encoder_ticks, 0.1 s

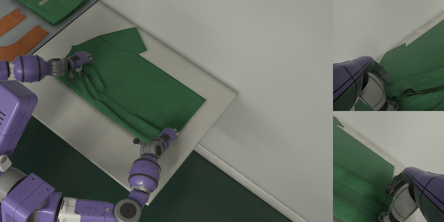R joints 109 65 -85 86 -130 37 -135, 666 -380 827, 26 -2 -97, 96 -6 26, 46, tips 15 17 124, 21 77 125, 4 77 125, -13 78 122. L joints 119 31 -98 70 40 -40 64, 759 141 827, 31 -2 -95, -95 6 -31, 45, tips 16 -17 124, 21 -77 125, 4 -78 125, -12 -78 122. Torso joints 308. Base. Camera -120 -674 2507, 47 19 -86, 55 -83 11
3292,2788,1078,3032,572,2468,508,46,15,17,124,21,77,125,4,77,125,-13,78,122,3397,2396,927,2850,2506,1592,2781,45,16,-17,124,21,-77,125,4,-78,125,-12,-78,122,308,0,0,2048

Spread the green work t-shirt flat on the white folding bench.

3283,2818,1082,3080,551,2476,535,46,15,16,124,21,77,125,4,77,125,-13,78,122,3401,2418,928,2890,2519,1569,2779,47,15,-15,125,21,-77,125,4,-77,125,-12,-78,122,308,0,0,2048
